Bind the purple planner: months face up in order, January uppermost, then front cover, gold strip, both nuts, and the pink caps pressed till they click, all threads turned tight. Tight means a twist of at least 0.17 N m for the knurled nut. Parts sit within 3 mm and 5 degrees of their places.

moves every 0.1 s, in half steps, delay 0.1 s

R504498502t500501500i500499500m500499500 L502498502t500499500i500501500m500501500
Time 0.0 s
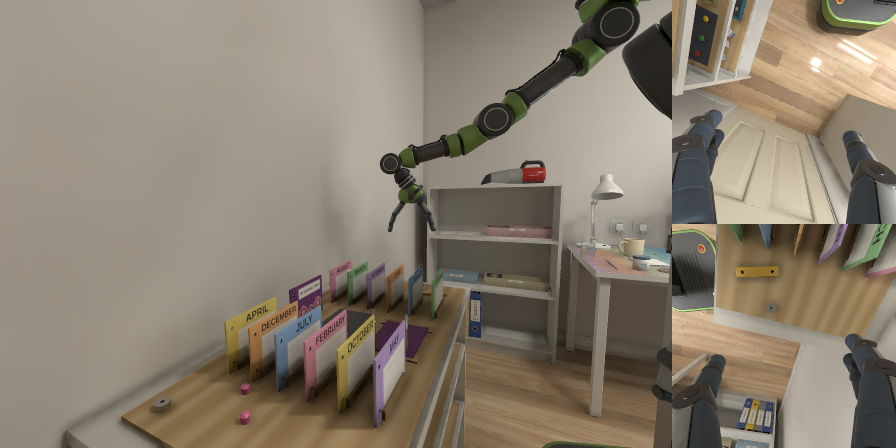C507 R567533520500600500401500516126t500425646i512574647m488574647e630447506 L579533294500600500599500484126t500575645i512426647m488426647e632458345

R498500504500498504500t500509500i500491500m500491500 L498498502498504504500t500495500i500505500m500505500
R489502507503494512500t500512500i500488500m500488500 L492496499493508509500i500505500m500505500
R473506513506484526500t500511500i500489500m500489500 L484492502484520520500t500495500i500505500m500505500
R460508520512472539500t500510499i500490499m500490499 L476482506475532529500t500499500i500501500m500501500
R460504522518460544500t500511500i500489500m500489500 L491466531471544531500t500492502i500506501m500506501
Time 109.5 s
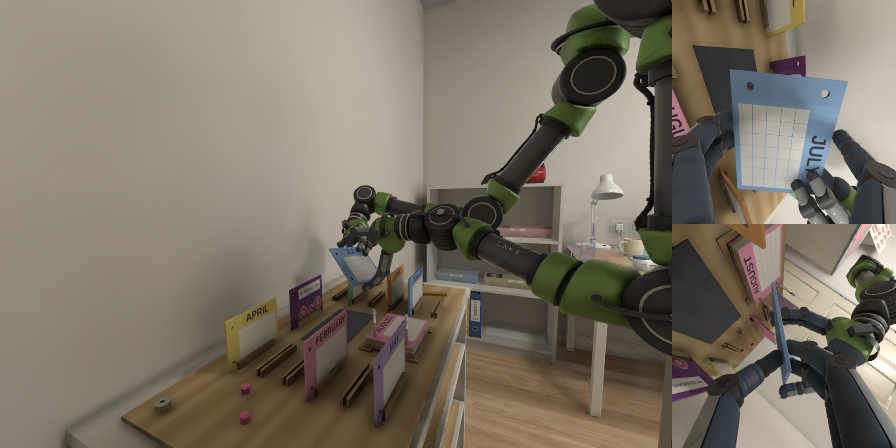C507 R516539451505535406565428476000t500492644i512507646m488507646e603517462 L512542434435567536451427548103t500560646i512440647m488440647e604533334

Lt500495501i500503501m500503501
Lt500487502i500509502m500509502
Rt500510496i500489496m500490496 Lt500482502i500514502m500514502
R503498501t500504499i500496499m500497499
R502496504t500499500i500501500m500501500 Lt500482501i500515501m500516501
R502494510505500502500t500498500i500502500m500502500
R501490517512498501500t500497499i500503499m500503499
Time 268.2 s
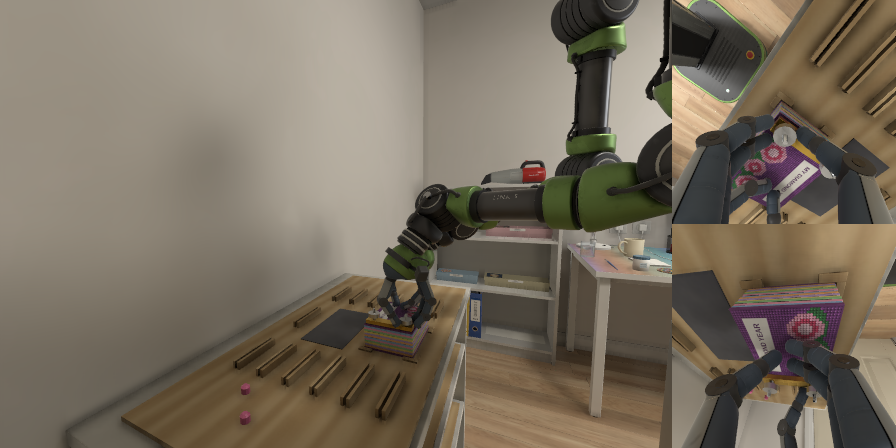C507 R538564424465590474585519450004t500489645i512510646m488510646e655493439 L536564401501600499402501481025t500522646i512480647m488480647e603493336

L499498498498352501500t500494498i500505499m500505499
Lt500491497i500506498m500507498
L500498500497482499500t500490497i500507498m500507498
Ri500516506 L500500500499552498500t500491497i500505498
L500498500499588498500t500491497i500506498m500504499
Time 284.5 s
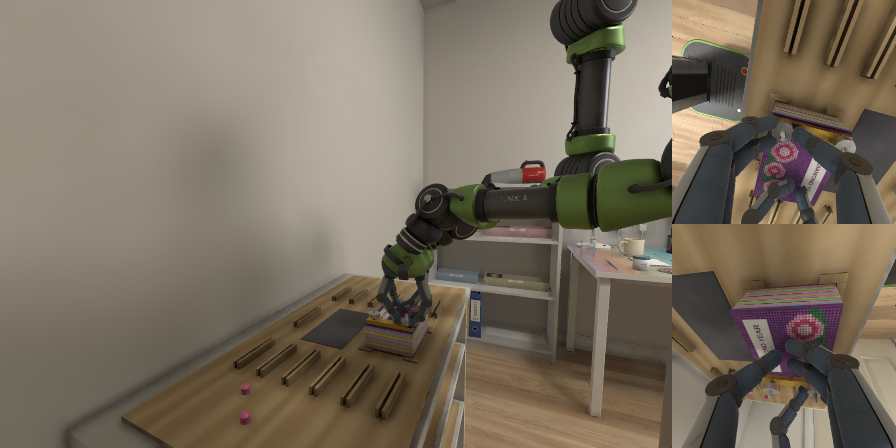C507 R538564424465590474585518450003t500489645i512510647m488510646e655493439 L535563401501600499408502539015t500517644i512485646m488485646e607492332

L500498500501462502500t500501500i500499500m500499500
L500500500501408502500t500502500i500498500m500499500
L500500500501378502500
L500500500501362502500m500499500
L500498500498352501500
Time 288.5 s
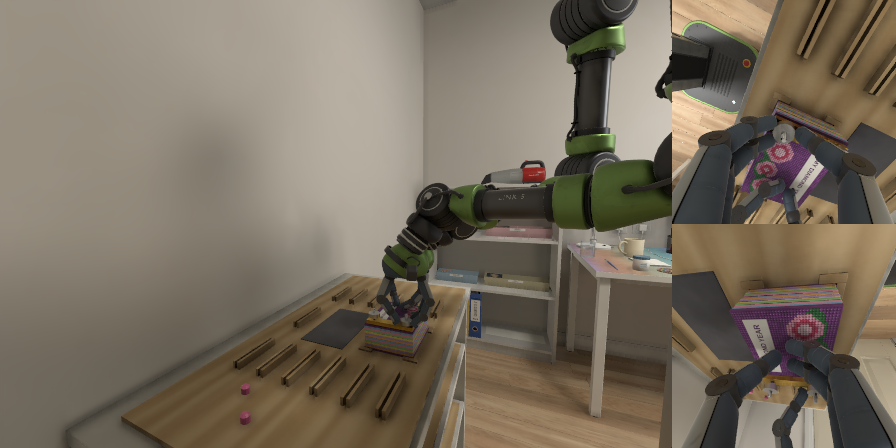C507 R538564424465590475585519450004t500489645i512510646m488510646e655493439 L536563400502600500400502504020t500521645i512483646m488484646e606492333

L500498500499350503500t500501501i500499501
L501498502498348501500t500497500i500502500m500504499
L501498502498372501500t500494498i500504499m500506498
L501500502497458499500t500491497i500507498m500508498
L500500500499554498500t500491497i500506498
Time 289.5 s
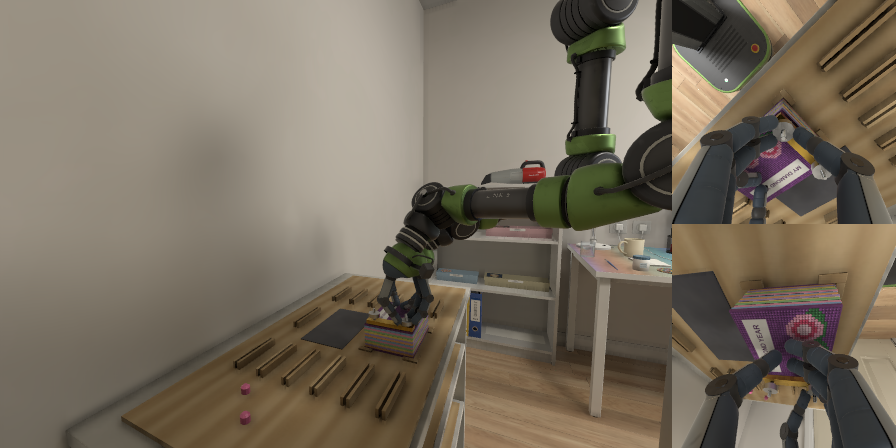C507 R538564424465590474585518450003t500489645i512510647m488510646e655493439 L536563401501600499401501486016t500518644i512485646m488486646e602493337

L498500501503622503500t500493498i500505499m500506498
Ri500517505 L496500502503598503500t500494499
L496500502503562503500i500504499
L496500502503530501500t500495498m500505498
Lt500497499i500503499
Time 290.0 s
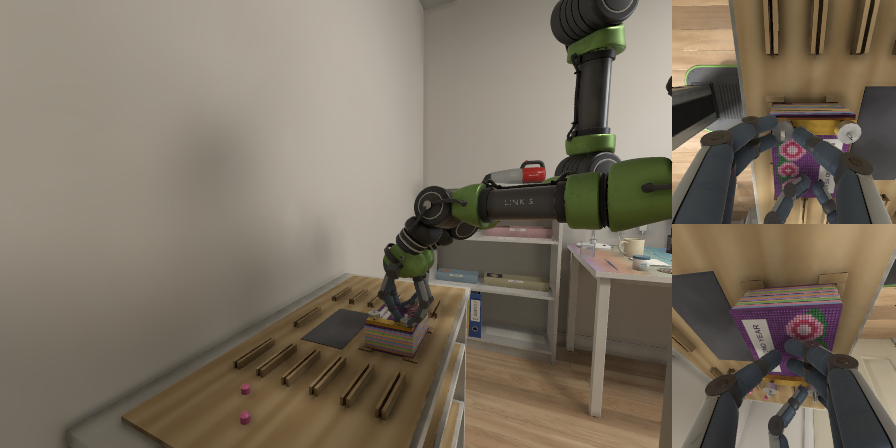C507 R538564424465590474585519450003t500489645i512510647m488510646e655493439 L535563401500600499418501557016t500518645i512485646m488485646e609492331

Lt500498500m500504499
Lt500499500
Ri500518505 L498500501500486500500i500502499m500502499
L497500499500454500500t500499500i500501500m500501500
L497500499500422500500t500501500i500499500m500499500
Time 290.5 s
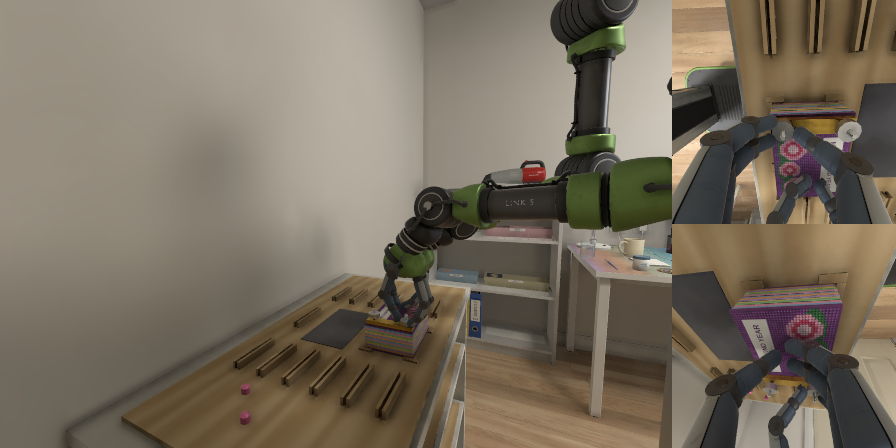C507 R538564424465590474585519450003t500489645i512510647m488510646e655493439 L535563401500600499417501556017t500519645i512484646m488485647e609492331

L500500500500394500500t500502500i500497500m500498500
L500500500498372501500
L500500500499358503500i500498500
L498498501499350503500t500500499
L501498502499348503500t500499500m500499500
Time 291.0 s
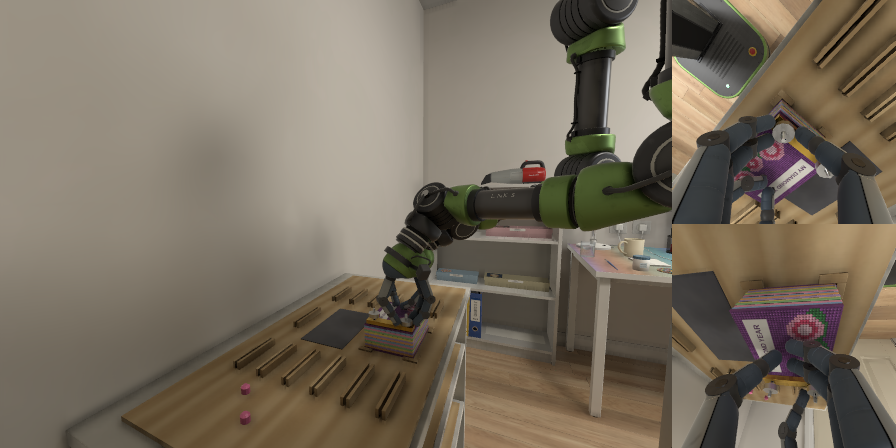C507 R538564424465590475585518450004t500489645i512510646m488510646e655493439 L535563400501600500403501474022t500521645i512482646m488482647e603493335

L501498502498348501500
L501500502497402499500t500497501i500503500m500502500
L500500500497498499500t500496501m500503500
L500502500499586498500t500499500i500501500
L502500499501634497500t500496498i500503499m500504499
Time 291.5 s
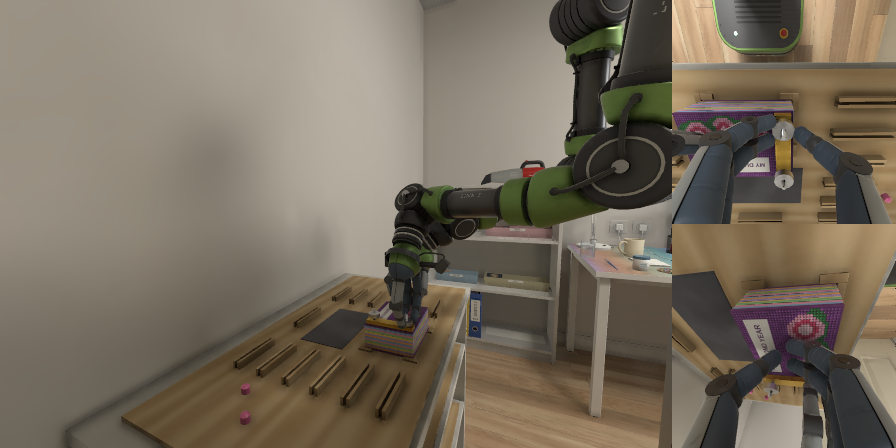C507 R538564424465590474585518450004t500489645i512511647m488510646e655493439 L535563401500600500438500421019t500519646i512483646m488484647e595493346

Ri500516505 L500500500502648499500t500491496i500506498m500506498
L500500500503652501500i500507497m500506497
Ri500516506 L498500501503644501500t500497499i500502499m500502499
L499498503503630503500t500501501i500498501m500499501
L499498503503616503500t500502501i500497501m500498501
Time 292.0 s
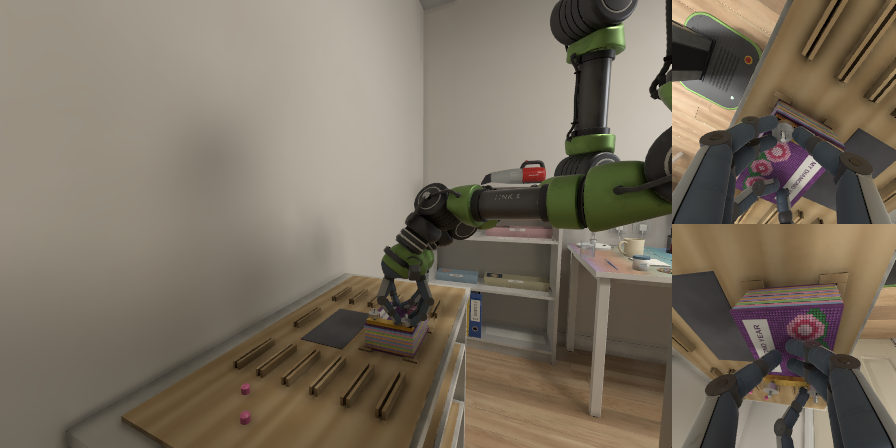C507 R538564424465590475585518450004t500489645i512510646m488510646e655493439 L535563401502600499401502516016t500518645i512485646m488486646e605492334

L498498501503560503500t500503501i500496501m500497501
L497498499501488502500t500504500i500496500m500496500
L499498498501428502500
L500500500500388500500t500502500
L500500500500368500500m500497500
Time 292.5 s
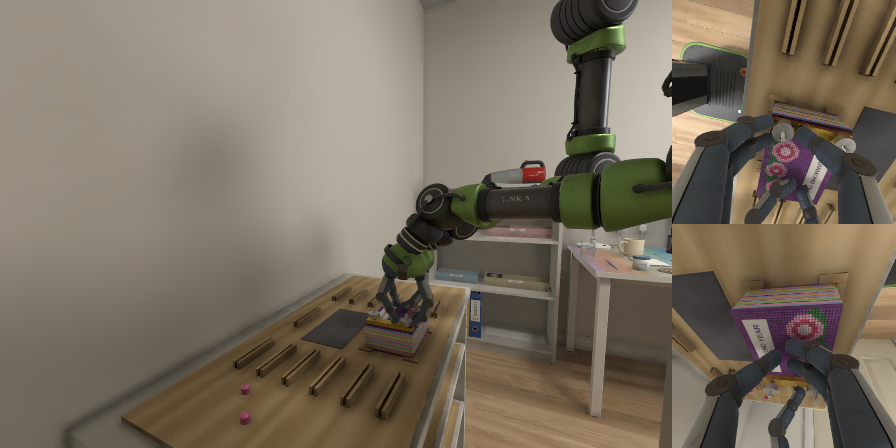C507 R538564424465590475585518450003t500489645i512510647m488510646e655493439 L535563400501600499404501527025t500523646i512480646m488481647e608492331

L499498503499354503500i500499500
L501498502499350503500
L501500502498348501500
L501500502498354501500
L501498502497394499500
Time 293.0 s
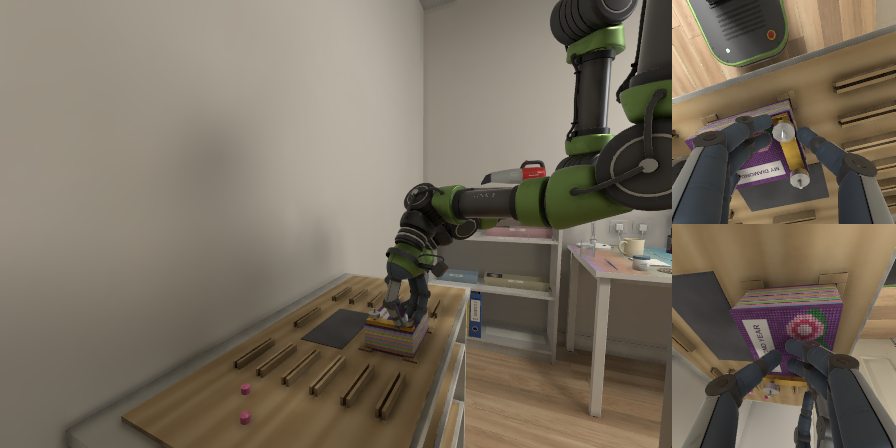C507 R538564424465590475585518450003t500489645i512510647m488510646e655493439 L536563400500600501430501428027t500523646i512479646m488479647e598493342

L500498500497442499500
hold
L502500499
hold
hold
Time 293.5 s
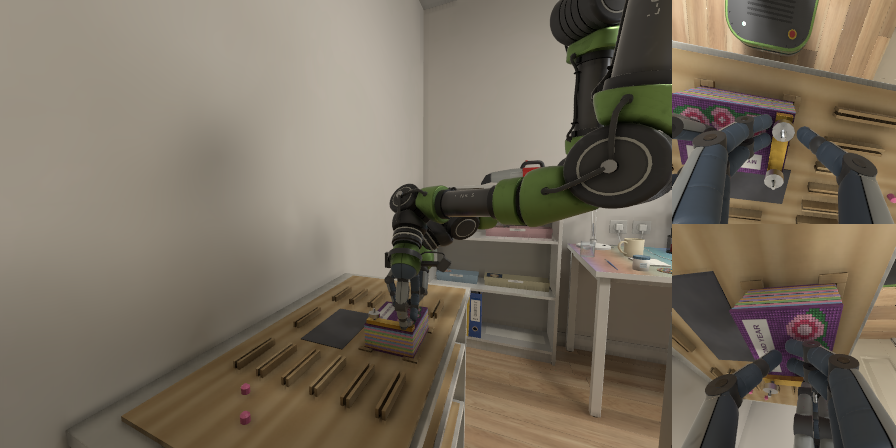C507 R538564424465590474585518450003t500489645i512510647m488510646e655493439 L536563400500600500461500408027t500523646i512479646m488479647e593493349

hold
L500500500
L501500497500496500500t500497500i500502500m500502500
L501504497500484500500t500495499m500504499
L502506499500472500500t500498500i500502500m500502500
L500504500500474500500t500495499i500503500m500504499
Lt500497500i500504500m500504500
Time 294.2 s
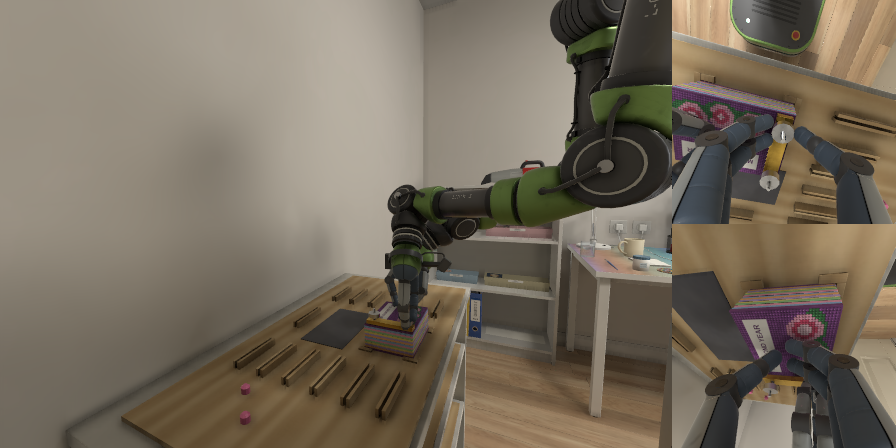C507 R538564424465590474585518450003t500489645i512510647m488510646e655493439 L536563400500600500470500405022t500520645i512480646m488481647e593492349

Lt500501500i500504500m500504500
L500500500500502500500t500498499i500501499m500502499
L500500500500506500500t500491497i500505498m500506498
L500500500500514500500t500485494i500508496m500510496
L500500500500542500500i500508497
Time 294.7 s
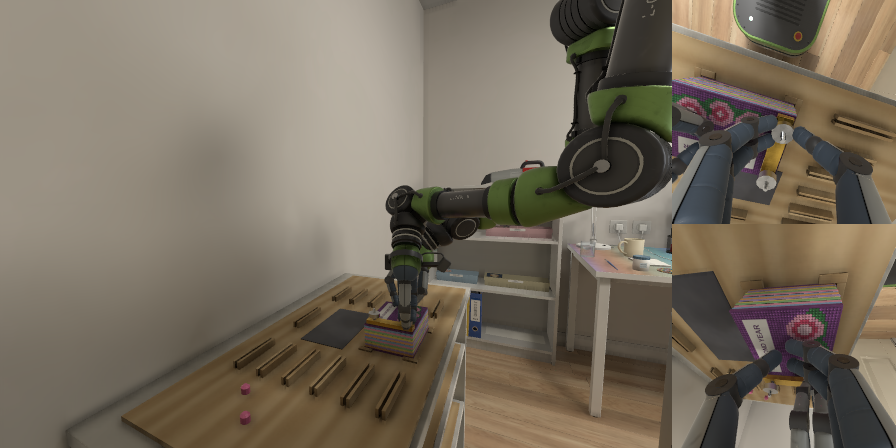C507 R538564424465590474585518450003t500489645i512510647m488510646e655493439 L536564400500600500472500404016t500517645i512485645m488483646e592492350

L500500500500576500500t500490496i500506498
L500500500500600500500t500489496i500507498m500510497
L500500500500608500500t500487495i500509497m500511496
Ri500517505 L500500500500610500500t500485494i500510497m500512496
L500498500500606500500t500489496i500507498m500509497
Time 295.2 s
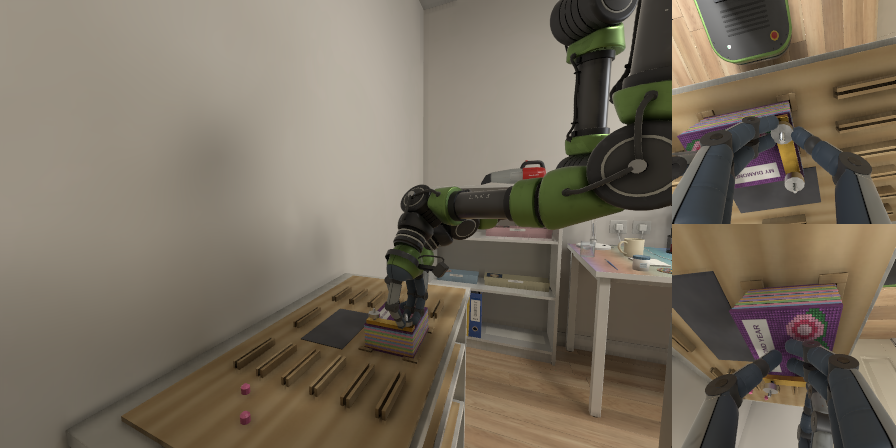C507 R538564424465590474585518450003t500489645i512510647m488510646e655493439 L535564400501600500423500436014t500516644i512486645m488485646e597493344

L500498500501574502500t500496499i500502499m500503499
L500500500501532502500t500501500i500499500m500499500
L502500499501474502500t500502500i500498500m500498500
L502500499500428500500t500503500i500497500m500497500
L503500501500398500500
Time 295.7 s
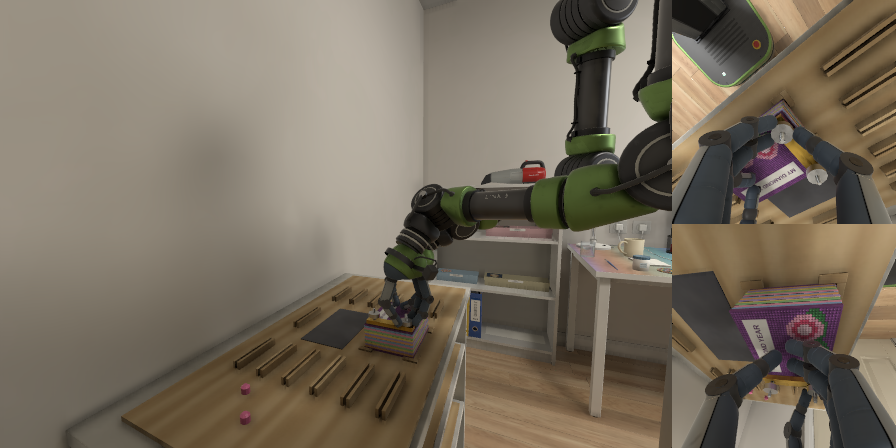C507 R538564424465590475585518450003t500489645i512510646m488510646e655493439 L535564400500600500408500461018t500518645i512484645m488482646e601493338

L501500502500388500500t500499500i500501500m500501500
L503500501498388501500
L502500499497394499500t500502500i500501501m500503500
L502498499497426499500t500501500i500498501m500499500
Ri500516505 Lt500494498i500503499m500505498
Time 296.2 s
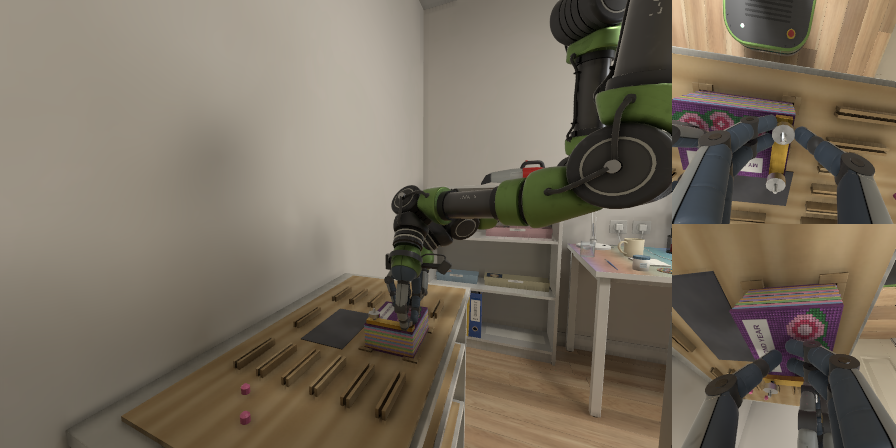C507 R538564424465590474585518450004t500489645i512510647m488510646e655493439 L536564400500600500464500407020t500520645i512484646m488483646e594493348

L500500500500492500500t500487496i500508497m500509497
L500500500500510500500t500483494i500511496m500512496
L500500500502542499500t500491497i500505498m500509497
L500500500500576500500t500490496i500505498m500510496
L500500500500600500500t500489496i500506498m500510496
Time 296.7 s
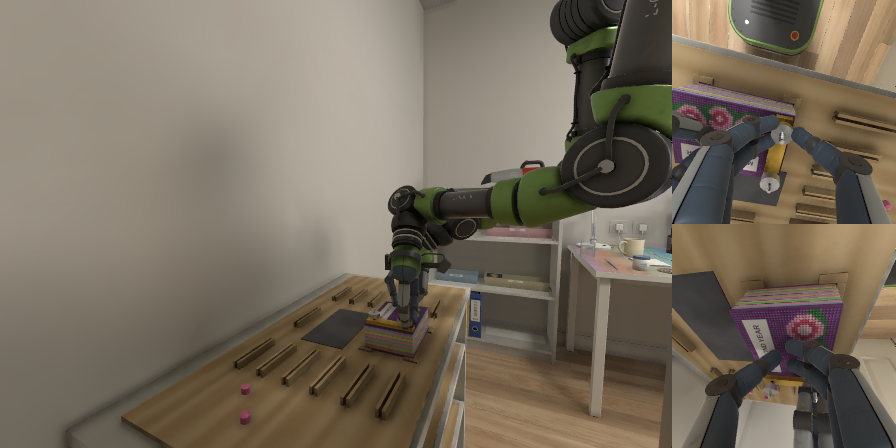C507 R538564424465590475585518450003t500489645i512510646m488510646e655493439 L536564400501600500460500408014t500517644i512486645m488484646e593492349

L498498501500610500500t500488495i500508497m500511496
L498498501500612500500t500487494
Ri500516506 L498498501501606502500t500490496i500506498m500508497
L501498502501574502500t500497499i500502499m500503499
L501498502501532502500t500501500i500499500m500499500
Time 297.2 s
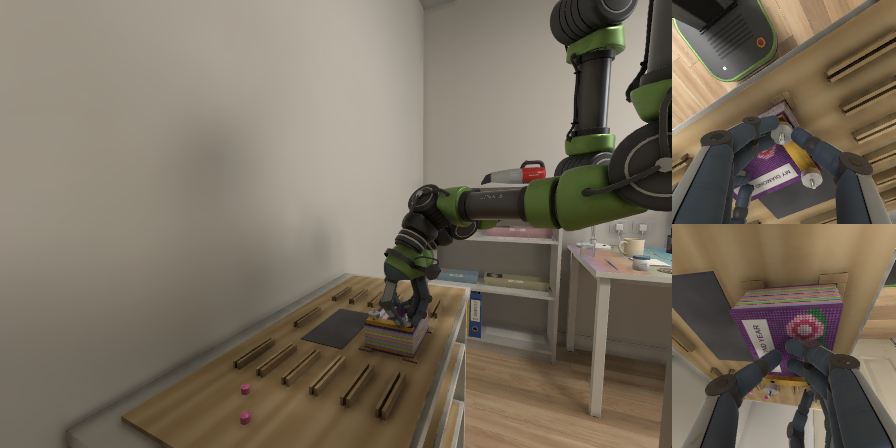C507 R538564424465590475585518450003t500489645i512510646m488510646e655493439 L535564400501600499407500463014t500516644i512486645m488484646e600493339

L503500501500474500500t500502500i500498500m500498500
L502500499500428500500t500502500i500498500m500497500
L502500499500398500500i500498500
L501498502500388500500t500502501i500497501m500499501
L503500501498386501500t500497500i500501501m500502500
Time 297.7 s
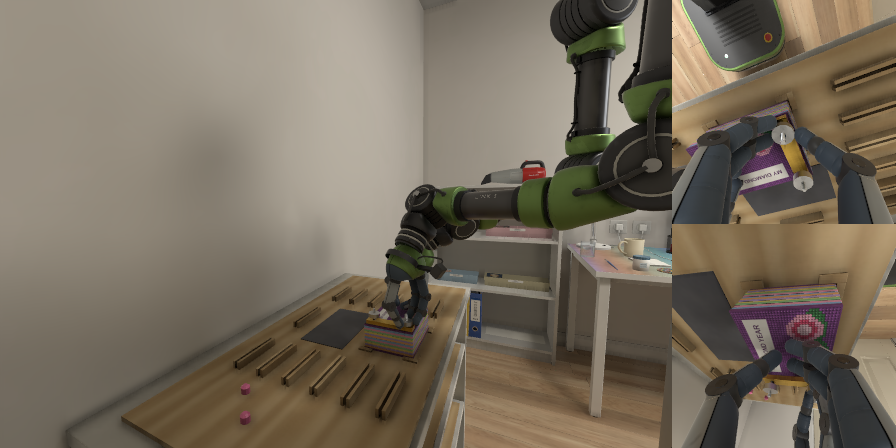C507 R538564424465590475585518450003t500489645i512510647m488510646e655493439 L536564400500600500424500435021t500520644i512484645m488481646e599493341

Ri500517505 L503500501498392501500t500492498i500505499m500506499
L502500499498424501500t500487495i500510497m500511497
Lt500486494i500510496m500511496
L500498500499492498500t500486494i500510497m500511496
L500498500499510498500i500509497m500512496
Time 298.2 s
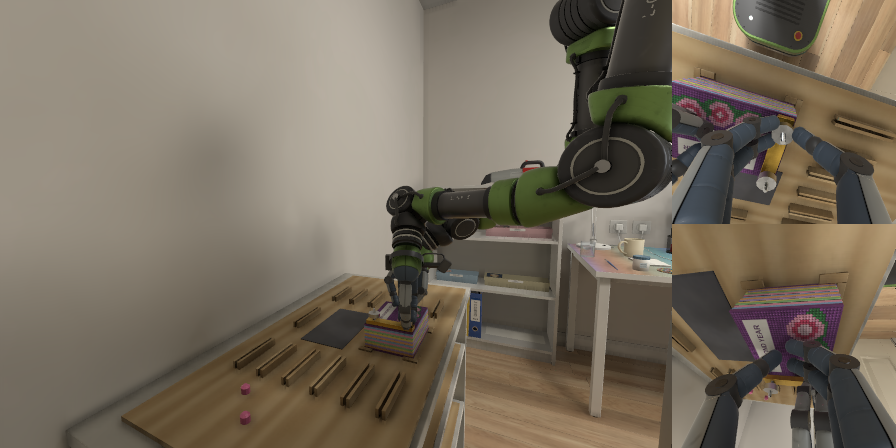C507 R538564424465590474585518450004t500489645i512510646m488510646e655493439 L536564400500600500473500404015t500517644i512487645m488484646e592492350

L500498500500538500500
L500498500500562500500
L500498500500556500500t500486495
Ri500516506
hold
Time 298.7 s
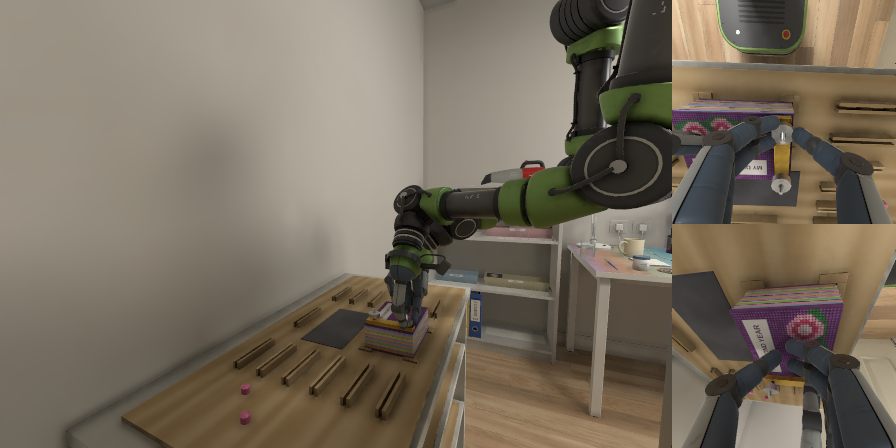C507 R538564424465590474585518450004t500489645i512510646m488510646e655493439 L536564400501600500446500416014t500517644i512487645m488485646e595493347

hold
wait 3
L502498499500502500500
L500498500500506500500
L500498500500534500500
L500498500500560500500
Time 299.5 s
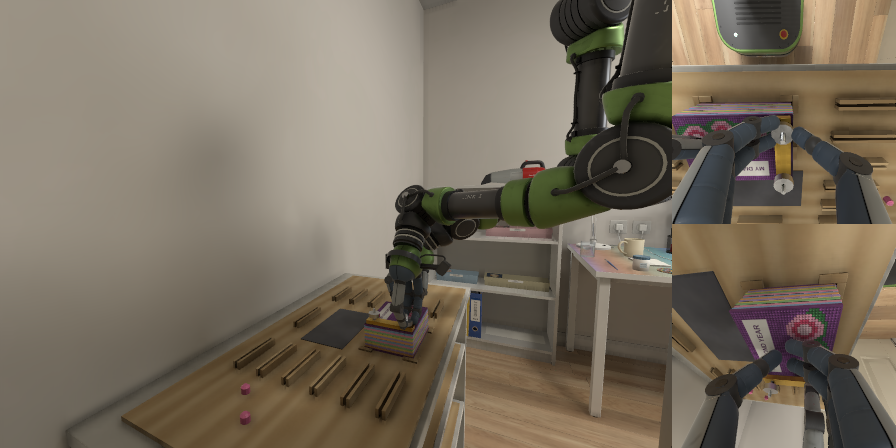C507 R538564424465590474585518450003t500489645i512510647m488510646e655493439 L536564400501600500443500418014t500517644i512487645m488485646e595493346

L500498500500556500500
L500498500501534502500
Ri500517505
hold
hold
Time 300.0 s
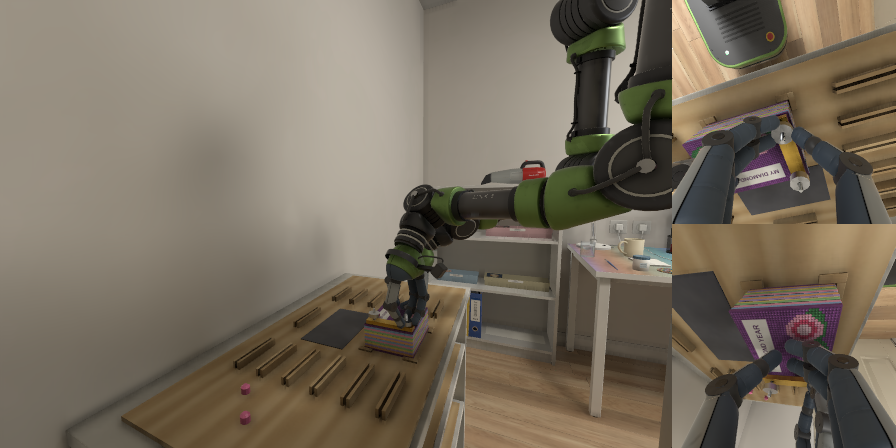C507 R538564424465590475585518450003t500489645i512510647m488510646e655493439 L535564400500600500422500438014t500517644i512487645m488485646e598493342

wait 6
L501496502t500493498i500505498m500506498
L501496502500492500500t500501500i500501500m500501500
L503496501500464500500t500501500i500498500m500498500
L502498499500432500500i500499500m500500499
L502500499500408500500m500500499
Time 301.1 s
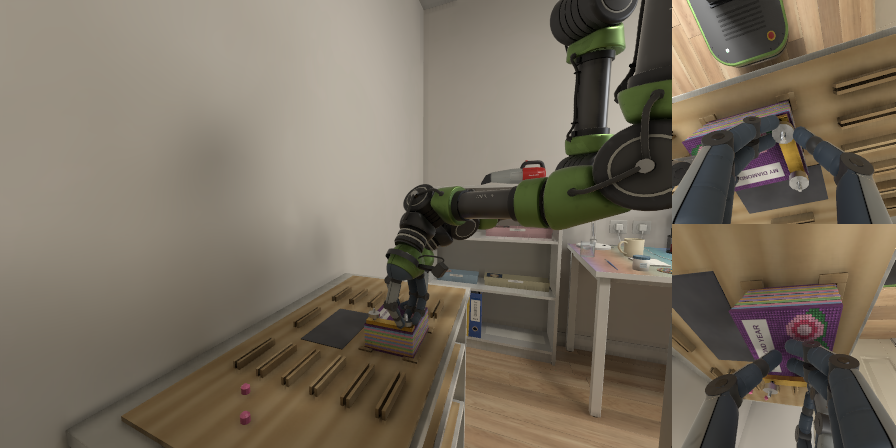C507 R538564424465590475585518450003t500489645i512510646m488510646e655493439 L536563400500600500426500433017t500519645i512486646m488484646e598493343

L501500502497404499500t500501501i500499501m500500501
L501500502497432499500t500494498i500504499m500504499
Ri500517506 Lt500488496i500509497m500510497
L502500499499494498500t500484493i500512495m500513495
L502498499500510500500i500510496
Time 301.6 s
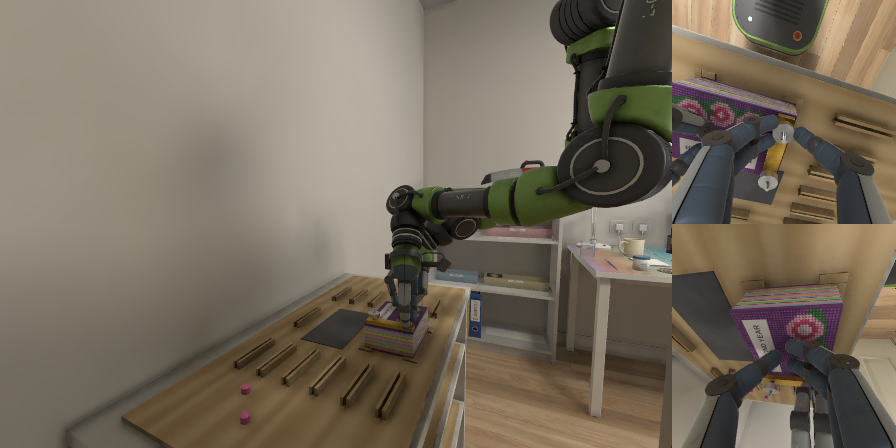C507 R538564424465590474585518450004t500489645i512510646m488510646e655493439 L536564400500600500472500404016t500518645i512486646m488484646e592492350

L500498500500542500500
L500498500500576500500t500486495m500512496
L500500500500600500500
L500498500500610500500
L499498498500612500500
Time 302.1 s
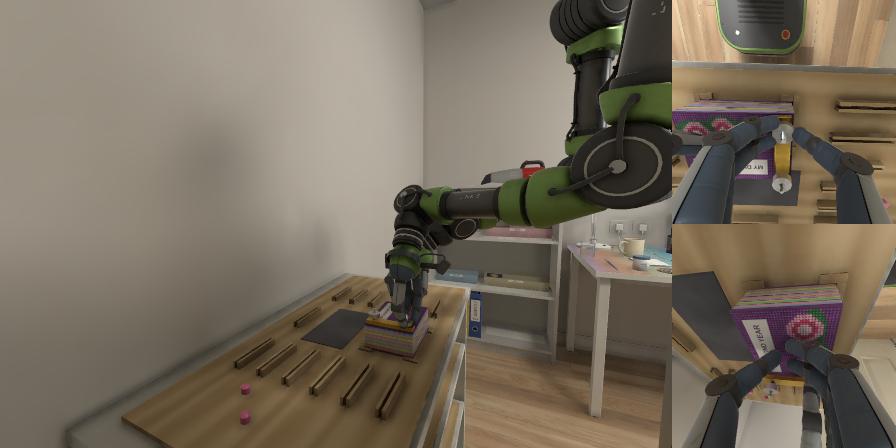C507 R538564424465590474585518450003t500489645i512510647m488510646e655493439 L536564400501600500441500419014t500517644i512487645m488485646e595493346

L499498498501606502500t500489496i500508497m500509497
Ri500518505 L500498500501574502500t500496499i500503499m500503499
L500498500501530502500t500501500i500499500m500499500
L500500500502472499500t500502500i500498500m500498500
L500500500502428499500t500503500i500497500m500498500
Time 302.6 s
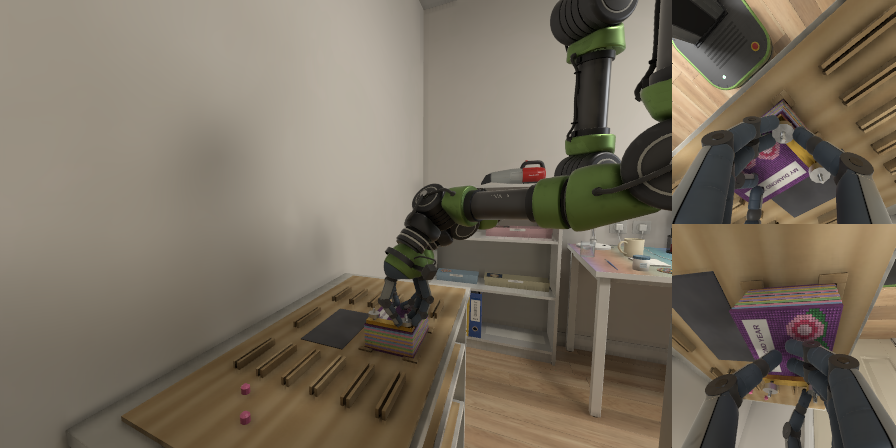C507 R538564424465590475585518450003t500489645i512510646m488510646e655493439 L536563400500600499404500471017t500519645i512486646m488484646e602493337

L502500499500398500500
L503500501498388501500t500499500i500501500m500502500
Ri500517506 L503500501498386501500t500497500i500499500m500500499
L502500499497392499500t500498501i500502501m500503500
L502498499497424499500t500499500i500500501m500501500
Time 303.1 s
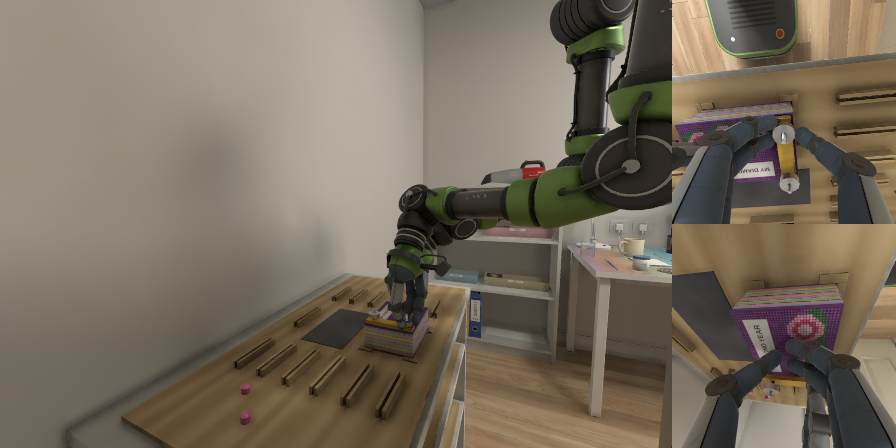C507 R538564424465590474585518450004t500489645i512511646m488510646e655493439 L536564400500600500443500418020t500520645i512484646m488483646e596493346

Lt500494497i500505498m500506498
L500500500500494500500t500490496i500507497m500509497
L500500500500512500500t500496498i500503498m500505498
L500498500500544500500t500495498i500503499m500507498
L500498500500576500500t500493498i500504499m500508498
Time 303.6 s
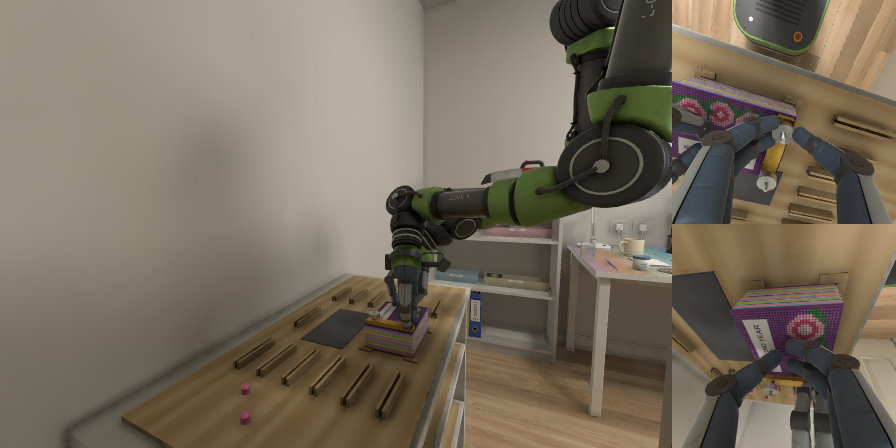C507 R538564424465590474585518450004t500489645i512510647m488510646e655493439 L536564400500600500471500404015t500518644i512487645m488484646e592492350

L500500500502600499500t500491497i500506498m500509497
L499500498502608499500t500490497i500507498m500509497
L499500498500610500500t500491497i500505498m500508497
L498498501501606502500t500493498i500504499m500507498
L500498500501574502500t500498499i500502499m500502499
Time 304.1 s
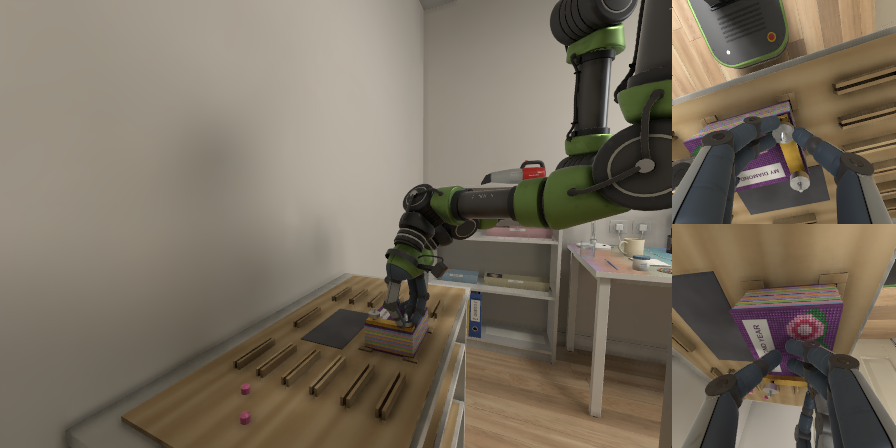C507 R538564424465590475585518450003t500489645i512510647m488510646e655493439 L536564400501600500418501443015t500518644i512487645m488485646e599493341

L500500500501532502500t500501500i500499500m500499500
L500500500500472500500t500502500i500498500m500498500
L500500500500428500500t500502500i500498500m500498500
L502500499500398500500t500502500
L503500501498388501500t500502501i500496501m500499500
